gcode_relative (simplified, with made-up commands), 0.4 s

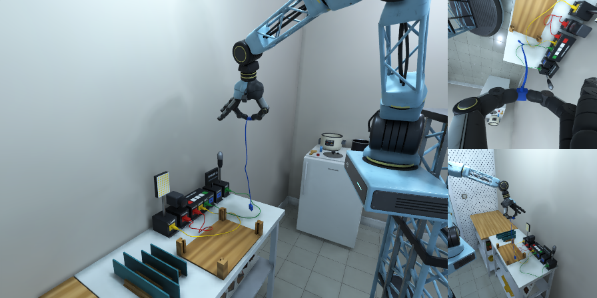R 568 -87 545, 2 -38 -92, 100 -3 3, 14, tips 0 -20 158, 30 121 160, 0 17 160, -30 126 156. Camera 381 921 710, 27 -92 -28, -96 -29 1

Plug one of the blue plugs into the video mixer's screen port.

G91 G1 X20.8 Y64.4 Z-12.2 A0.0 B0.0 C0.0 S0.0
